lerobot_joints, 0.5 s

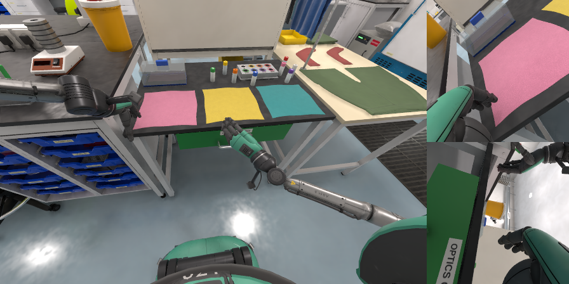R joints 13 58 -45 120 -78 -31 56, 516 -165 844, 96 -18 -20, 24 90 36, 96, tips 15 -12 123, 21 106 124, 4 106 125, -13 107 122, -28 104 102. L joints -41 135 32 112 63 -39 79, 556 215 874, 0 0 -100, -100 0 0, 96, tips 15 12 123, 21 -106 124, 4 -106 125, -13 -107 122, -28 -104 102. Torso joints 208. Base. Head -8 42. Camera 154 -12 1249, 61 -10 -78, -14 -99 2
{"right_j1.pos": 12.8, "right_j2.pos": 58.5, "right_j3.pos": -44.8, "right_j4.pos": 120.4, "right_j5.pos": -78.2, "right_j6.pos": -30.8, "right_j7.pos": 55.8, "right_grip.pos": 100, "right_thumb_x.pos": 15.0, "right_thumb_y.pos": -12.1, "right_thumb_z.pos": 123.1, "right_index_x.pos": 21.1, "right_index_y.pos": 105.7, "right_index_z.pos": 124.2, "right_middle_x.pos": 4.0, "right_middle_y.pos": 106.3, "right_middle_z.pos": 125.3, "right_ring_x.pos": -12.5, "right_ring_y.pos": 106.7, "right_ring_z.pos": 121.6, "right_little_x.pos": -28.2, "right_little_y.pos": 104.4, "right_little_z.pos": 102.2, "left_j1.pos": -40.7, "left_j2.pos": 135.2, "left_j3.pos": 32.1, "left_j4.pos": 111.9, "left_j5.pos": 63.3, "left_j6.pos": -38.6, "left_j7.pos": 79.2, "left_grip.pos": 100, "left_thumb_x.pos": 15.0, "left_thumb_y.pos": 12.0, "left_thumb_z.pos": 123.1, "left_index_x.pos": 21.1, "left_index_y.pos": -105.7, "left_index_z.pos": 124.2, "left_middle_x.pos": 4.0, "left_middle_y.pos": -106.2, "left_middle_z.pos": 125.3, "left_ring_x.pos": -12.6, "left_ring_y.pos": -106.9, "left_ring_z.pos": 121.5, "left_little_x.pos": -28.1, "left_little_y.pos": -104.4, "left_little_z.pos": 102.2, "t1.pos": 207.9, "forward.pos": 0.0, "left.pos": 0.0, "turn_left.pos": 0.0, "pan.pos": -7.9, "tilt.pos": 42.0}

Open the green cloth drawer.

{"right_j1.pos": 11.0, "right_j2.pos": 54.7, "right_j3.pos": -51.0, "right_j4.pos": 118.7, "right_j5.pos": -71.5, "right_j6.pos": -48.1, "right_j7.pos": 87.8, "right_grip.pos": 100, "right_thumb_x.pos": 14.9, "right_thumb_y.pos": -12.0, "right_thumb_z.pos": 123.1, "right_index_x.pos": 21.1, "right_index_y.pos": 105.6, "right_index_z.pos": 124.3, "right_middle_x.pos": 3.9, "right_middle_y.pos": 106.3, "right_middle_z.pos": 125.3, "right_ring_x.pos": -12.6, "right_ring_y.pos": 106.7, "right_ring_z.pos": 121.6, "right_little_x.pos": -28.2, "right_little_y.pos": 104.3, "right_little_z.pos": 102.2, "left_j1.pos": -40.7, "left_j2.pos": 135.2, "left_j3.pos": 32.1, "left_j4.pos": 111.9, "left_j5.pos": 63.4, "left_j6.pos": -38.6, "left_j7.pos": 79.1, "left_grip.pos": 100, "left_thumb_x.pos": 15.0, "left_thumb_y.pos": 12.0, "left_thumb_z.pos": 123.1, "left_index_x.pos": 21.1, "left_index_y.pos": -105.7, "left_index_z.pos": 124.2, "left_middle_x.pos": 4.0, "left_middle_y.pos": -106.2, "left_middle_z.pos": 125.3, "left_ring_x.pos": -12.6, "left_ring_y.pos": -106.9, "left_ring_z.pos": 121.5, "left_little_x.pos": -28.1, "left_little_y.pos": -104.4, "left_little_z.pos": 102.2, "t1.pos": 207.5, "forward.pos": -0.1, "left.pos": 0.0, "turn_left.pos": 0.0, "pan.pos": -7.9, "tilt.pos": 42.0}
